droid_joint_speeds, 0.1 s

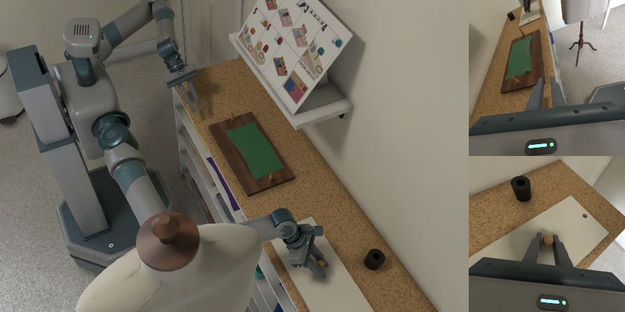R joints 106 93 -98 81 -115 66 -142, 516 -885 32, 43 -45 -79, -72 -69 0, 30. L joints 95 30 -85 137 -109 48 22, 416 -107 89, 11 -77 -63, -98 2 -21, 18. Torso joints 462. Base. Camera -31 -1242 1357, 30 53 -79, 89 -45 3

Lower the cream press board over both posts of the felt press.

[-0.02, 0.05, 0.00, 0.07, -0.04, -0.09, 0.07, 1.00, 0.00, 0.00, 0.00, 0.00, 0.00, 0.00, 0.00, 0.86, 0.000, 0.000, 0.000, 0.00]
